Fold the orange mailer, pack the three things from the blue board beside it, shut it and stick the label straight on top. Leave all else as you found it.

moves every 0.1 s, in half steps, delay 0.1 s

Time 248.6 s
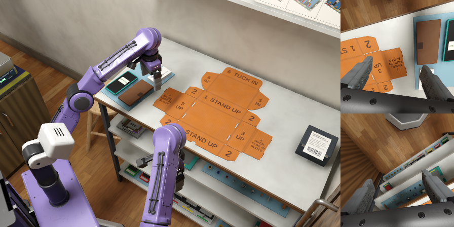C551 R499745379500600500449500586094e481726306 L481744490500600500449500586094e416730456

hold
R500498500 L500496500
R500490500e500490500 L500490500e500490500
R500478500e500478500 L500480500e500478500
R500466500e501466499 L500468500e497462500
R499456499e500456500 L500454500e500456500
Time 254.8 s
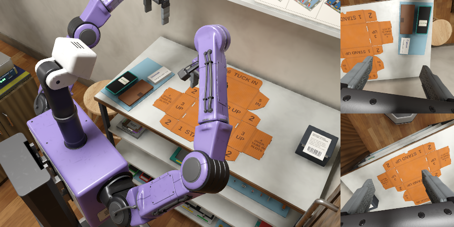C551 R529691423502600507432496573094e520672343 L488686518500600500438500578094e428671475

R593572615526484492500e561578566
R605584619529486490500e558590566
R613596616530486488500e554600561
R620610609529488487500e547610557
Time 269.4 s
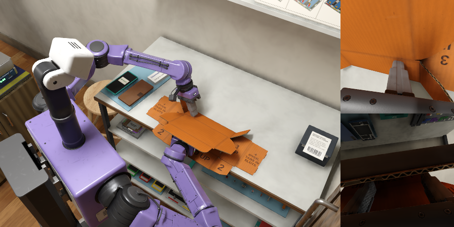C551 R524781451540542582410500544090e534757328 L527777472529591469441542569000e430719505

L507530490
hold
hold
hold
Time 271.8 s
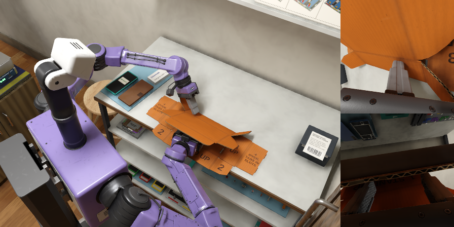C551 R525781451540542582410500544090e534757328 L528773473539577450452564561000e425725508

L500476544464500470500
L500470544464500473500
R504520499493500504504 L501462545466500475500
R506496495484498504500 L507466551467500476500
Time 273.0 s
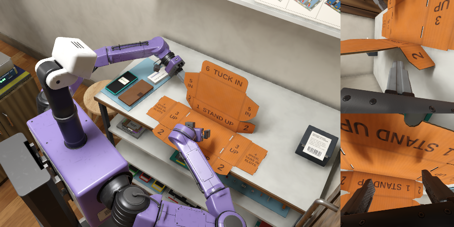C551 R527772445530574560405522521094e540741334 L520761504562546437468589533000e408737512

R505496468461462484500 L397500483520492525500
R506502465465458483500e500488497 L405506433520492525500
R504506466470456482500e499494490 L417512405520492522500
R503508468472454479500 L450520391519492521500
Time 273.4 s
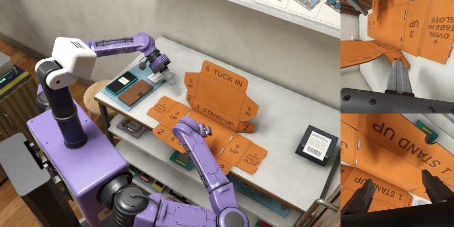C551 R528771439526584549406533492094e541736335 L503761501558561446454579540000e391730514

R505510468475454479500 L489528385518492522500e506486500
R505512468475454479500 L534534392518494522500e561490504
R507514466477454481500 L567538402518494522500e600488502
R505514468475452479500 L587540408518494519500e628484493
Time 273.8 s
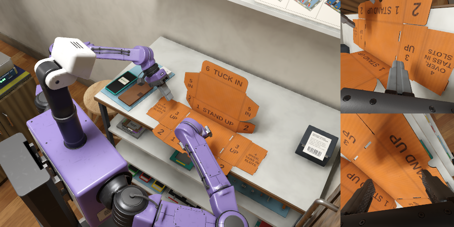C551 R528772434524587543416541465094e541735332 L501765484553572455444569545000e389727514

R504514466475452479500 L594538413518492519500e637480482
R503514465475452479500 L592538414518492519500e643478469
R503512468478456482500 L587536420516492518500e632478460
R504508477485470487500 L562524443512494510500e593482465
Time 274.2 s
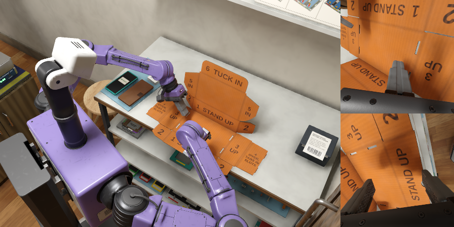C551 R529775428524590536438543434094e541735329 L518773467543584466433555550000e412724512

R500504489492484494500 Le547494481
L507502493
L499500501500500500500
hold
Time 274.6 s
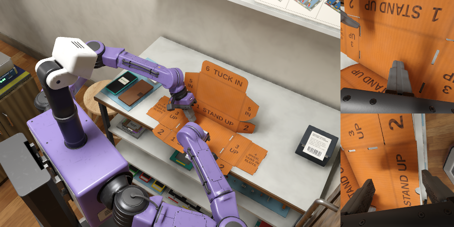C551 R529775426524591534448541426094e540734327 L524775462541586471430550550000e423722508

hold
hold
hold
R503536500501504499500 L530528491500502500500
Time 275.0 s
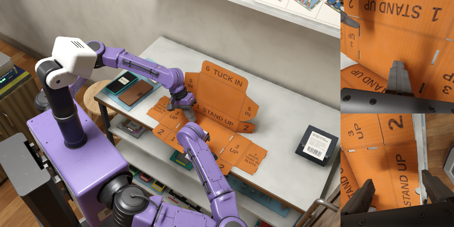C551 R529776426523591534447541426094e540734327 L525775462541586471430550550000e424722508

R508570500501506499500 L557552482
R517576509e496536504 L559562481
R523548519 L536548489500502500500
R518502522 L511526498
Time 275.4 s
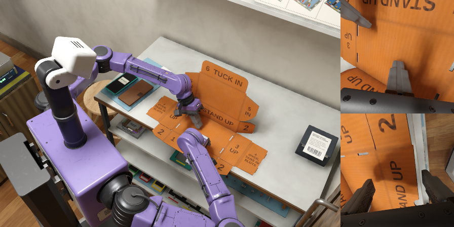C551 R531786427525591534445542427094e540737327 L532783459540587470430550551000e431725504

R509468519 L499512501
R508450514497500500500
R511446512494500503500
R514452515487502509500
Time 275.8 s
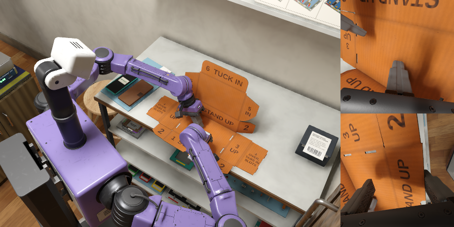C551 R533782429525591534446542427094e540737330 L533783459541586470431551551000e432727503

R511460515480502516500e511478550
R509470513475502520500
R507478510475500520486
R505484509475500520500
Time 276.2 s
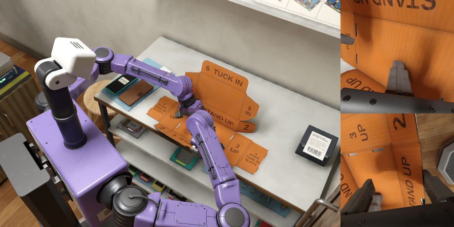C551 R534775431518596523442529424094e542733337 L533783459541586470431551551000e432727504

R504486507477500519464
R505492509478500518500
R507494510481500515478
R507496507484500512500
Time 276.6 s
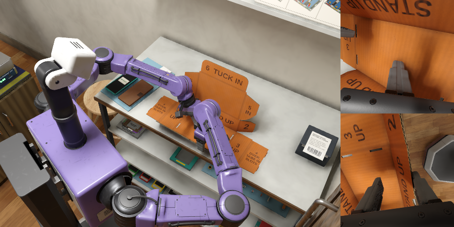C551 R535773432506600508440510420044e543729344 L533783460541586470431551551000e432727504

R505498506487500509500
R503500503
hold
R501500501499502501500
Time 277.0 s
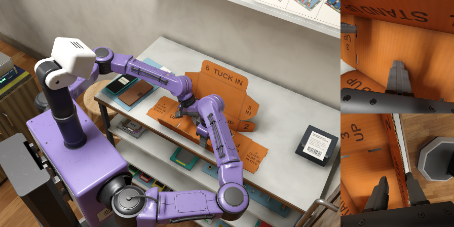C551 R535772433500600501440501420037e543727349 L533784460541586470431551551000e432727504

R501500501499502501481
hold
R501500501500500500500
hold
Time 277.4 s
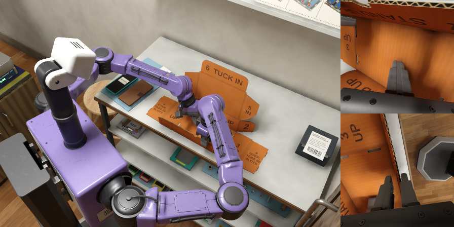C551 R535772433500600500440500420018e543727350 L533784460541586470431551551000e432727504

R501500501500500500482
hold
hold
hold
hold
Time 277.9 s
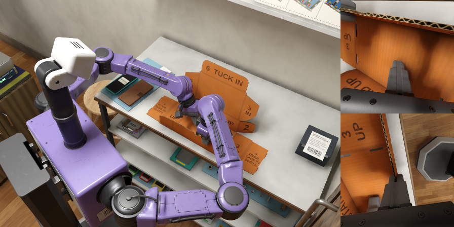C551 R535772433500600500440500420002e543727350 L533784459541586470431551551000e432727504

hold
L496506504
L479480519499500499500
L456454541496500496500e436488534
L432446568495500491500e405492547
L418458582492500491500e386502548
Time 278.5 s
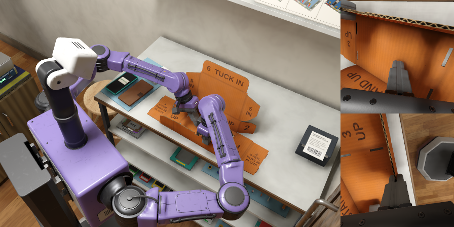C551 R536772433500600500440500420002e543727350 L529779463543585469432553551000e428726506

L410474591492500491500e380508541
R500502500 L409482596492500491500e379512531
L409482596492500491500e380512521
L413484597492502491500e383508513
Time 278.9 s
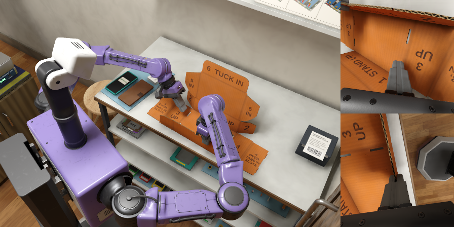C551 R536772433500600500440500420002e543727350 L516775477547581466435558548000e408726513

R500502500500500500500 L437488605492502491500e414512504
Re500506500 L472494614493502490500
L517498615493500490500
L554508605492500491500
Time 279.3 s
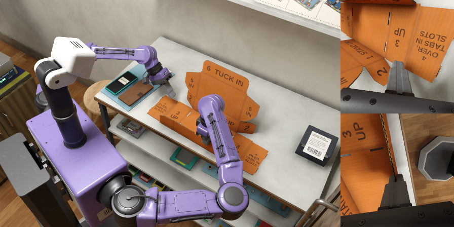C551 R535772433500600501440501420002e543727349 L504772497552576461439565546000e392729514

L585520571493500493500
L602534531495500494500
L607546486
L601548456500498497500
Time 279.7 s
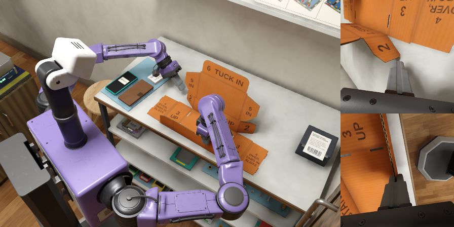C551 R536772433500600501440501420002e543727350 L515775509555572458442569543000e403732514

L570534457
L538524465
L512506489
hold
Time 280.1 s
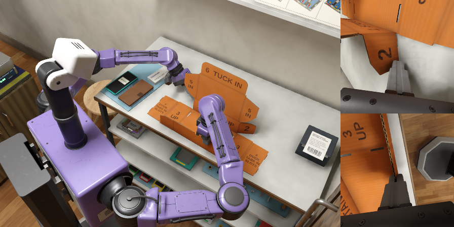C551 R536772433500600500440500420002e543727350 L529781503556572459442570543000e416734511

hold
hold
L497500497
L478500491e476508506
L455500481500502500500
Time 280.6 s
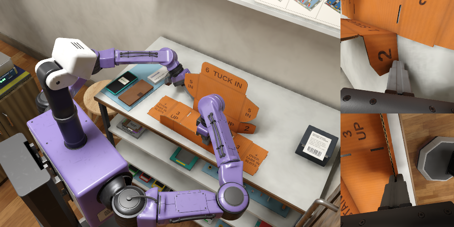C551 R536772433500600500440500420002e543727350 L528781503556572459443570543000e415734511

L439500475
L433500469
L435500451
L445500431
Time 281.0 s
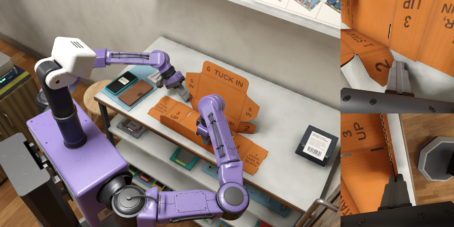C551 R536772433500600500440501420002e543727350 L518781498556572459443570543000e406734513

L471498410509496495500e462488506
L498498401520492489500e489488502
L522498409532488487500
L535496429537486490500
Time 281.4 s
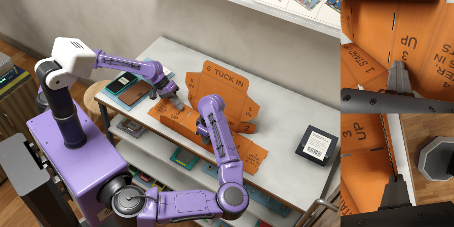C551 R536772433500600500440501420002e543727350 L513781485559572464444569545000e398732514

L540498452540486496500
L542498469541486500500
L545498480539486504500
L546498488536486510500
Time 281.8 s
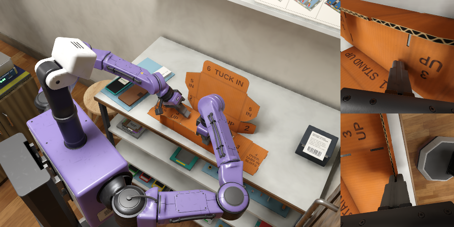C551 R536772433500600500440501420002e543727350 L521781474563577488441557557000e408727513

L548498496533488513500e586478469
L551498502531490515500e586480464
L549498509528490515500
L546498514522492515500
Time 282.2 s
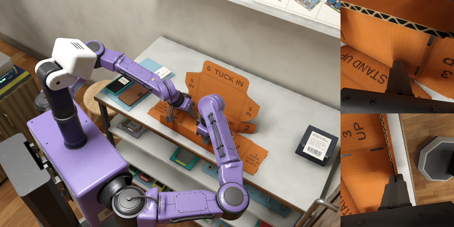C551 R536772433500600500440501420002e543727350 L529781474557582508433540562000e423723508

L531500512
L511500506
L475502493492502494500
L443500485482506487500e428516540
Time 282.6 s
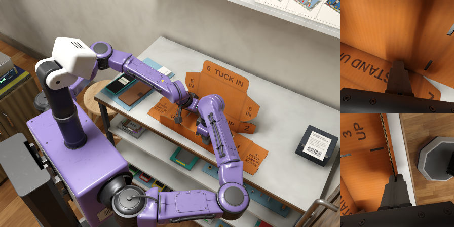C551 R536772433500600501440501420002e543727350 L534781475552584516429532563000e431720504

L420500493472508482500
L415500511468510483500
L419500542465512486500
L420502563466512490500
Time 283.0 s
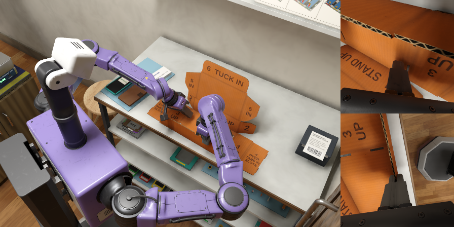C551 R536772433501600501440501420002e543727350 L521781475561579501436548560000e416723511

L408500550473510500500e375514518
L393498520484506512500e394504509
L384498487491506522500
L385498470495504527500
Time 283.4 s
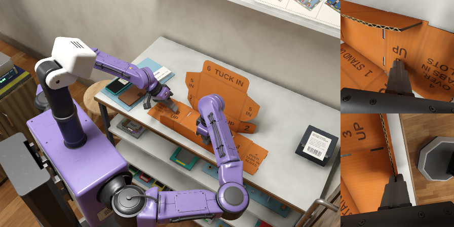C551 R536772433500600500440501420002e543727349 L504781482560579486439556556000e394726514

L391502451496504528500
L404504431496504528500
L424506412496504531500e508488500
L448506406496504531500
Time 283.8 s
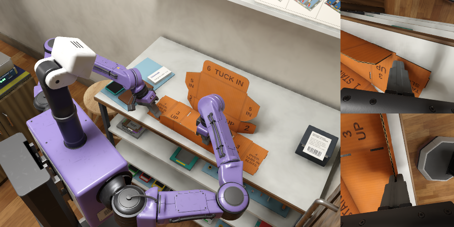C551 R536772433501600501440501420002e543727350 L486781473547587483432548556000e384723514

L471506431498504524500
L487502463
hold
L499500499
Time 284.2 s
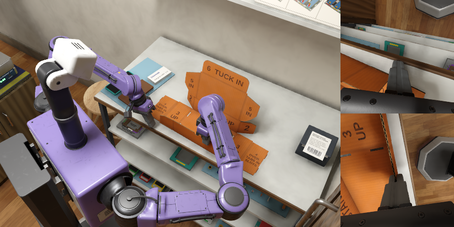C551 R536772433500600500440501420002e543727350 L481781462535592481427539556000e390721514

hold
L507500496
L531502474498502507500
L557504458498502515500
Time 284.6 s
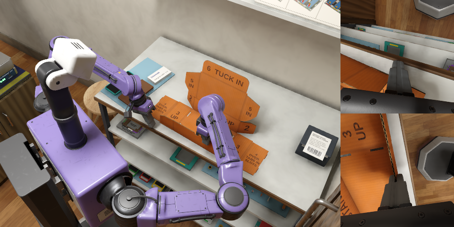C551 R536772433500600501440501420002e543727350 L482781461535592481427539556000e390721514

L560504488498502515500e585492495
L550502536e540504496
L548498573e508514500
L561500577
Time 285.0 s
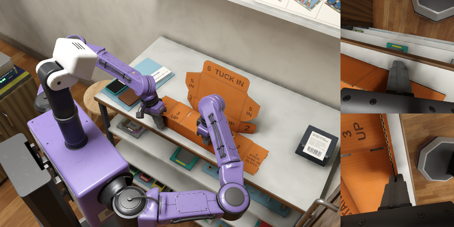C551 R536772433500600501440501420002e543727350 L491782461527594479425534557000e403719513

L589498554
L607500524
L605498487e594498472
L591498460e590500468
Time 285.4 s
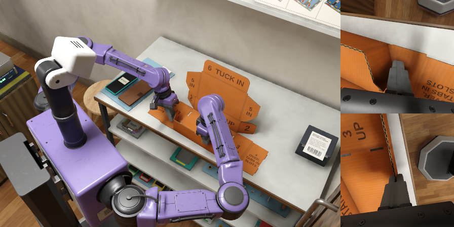C551 R536772433501600501439501421002e543727350 L506782470527594479425534557000e411720512

L565498440e573502470
L544498432
L520500427
L504500434
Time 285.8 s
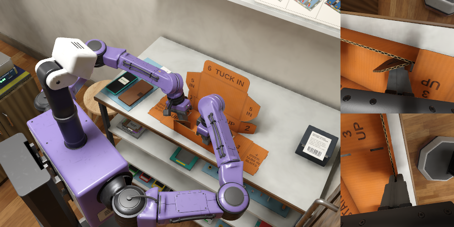C551 R536772433501600501439501420002e543727349 L517782460527594479425534557000e425720507

L496500452
L496500484
L498500527e488512508
L496500566
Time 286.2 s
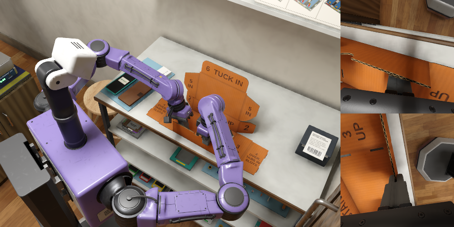C551 R536772432500600500441500419002e543727349 L517782453528594480425534557000e429718505

L481502586
L462502582
L438502563e427504530
L422500548499500499500e411504531
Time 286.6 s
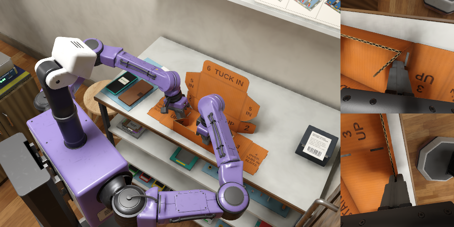C551 R536772433500600500440501420002e543727350 L513782467528594479425535557000e422720508

L402498542492500491500e376520534
L388494538485500481500
L376496528478500474500
R500500500 L372500512476500471500
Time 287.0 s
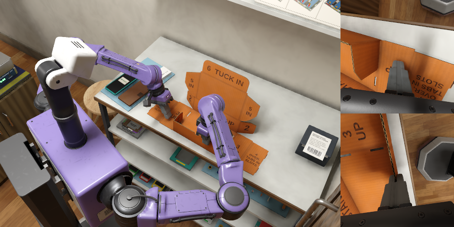C551 R536772433501600500440501420002e543727350 L496781474535590475428543555000e402722514

R501498499503500506500 L371504494476500471500
R504496496505500509500 L378506483477500472500
R506492495508500512500 L414504484485500481500
R506492495509500513500 L457502488
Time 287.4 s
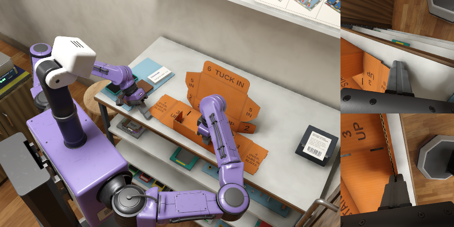C551 R536772433498600502440501420002e543727349 L474782473550578463437562547000e369727510

R506492495511500515500e499518479
R507496496508500514500e499516479
R507500496508500512500 L501502501
hold
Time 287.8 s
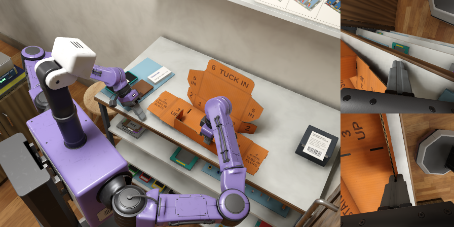C551 R537770432492599507440501420002e543729345 L471782472552577462439564546000e361727507

hold
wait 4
L503502500
hold
hold
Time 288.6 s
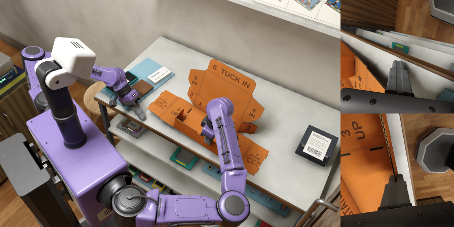C551 R537770432491599508440501420002e543729344 L471782472551577462439564546000e361727507

hold
L527500532
L553502563
L574502589
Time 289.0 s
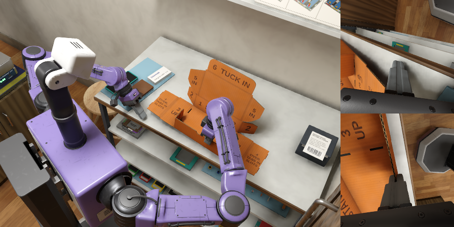C551 R537770432491599508440502420002e543729344 L472782473551577462439564546000e362727507

R501506501498502504500 L576504591
R496508501494498500500 L568502576e563508518
R490512504490496493500 L557496553
R487514507488498487500 L546462520
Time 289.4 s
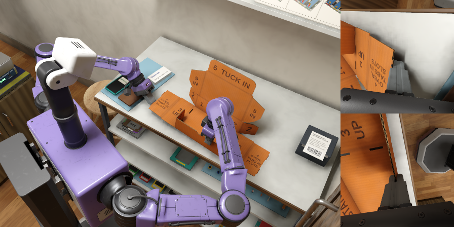C551 R538771432492599507439501421002e543729345 L485783490551577461439564546000e373727512

R487512507488496487500 L541426494
R491506505492496491500 L542408472
L550416459500500500540
R499504499 L560438450499500499540
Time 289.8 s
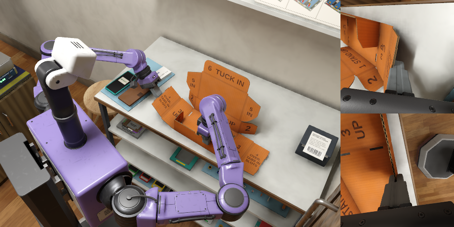C551 R536772433499600502438501421002e543727349 L493771489551577462439564546000e380725513

L570460446501500499540e573482506
L580484442514496501517e592482502
L587496441528492504500
L590504441538490506500
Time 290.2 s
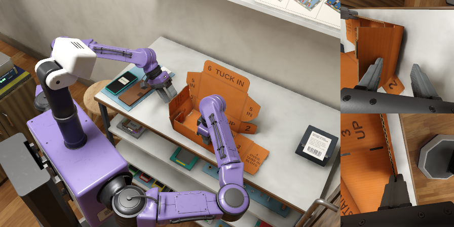C551 R536772433499600502439501421002e543727349 L505765480551578465438562548056e392722514

L587510444544488506500
L566518463542488504500
L542518480539490504500e573466473
L519522496535490506500
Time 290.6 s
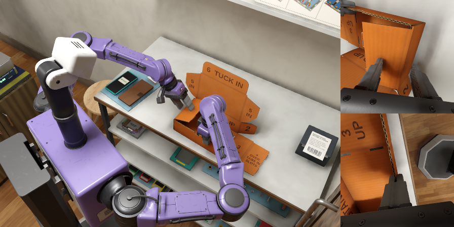C551 R536772433499600502439501421002e543727349 L519766472550586488433547557056e412713511

L508522503532492505500
L508522506531492504500
L507522507531492504500
L505522506531492504500
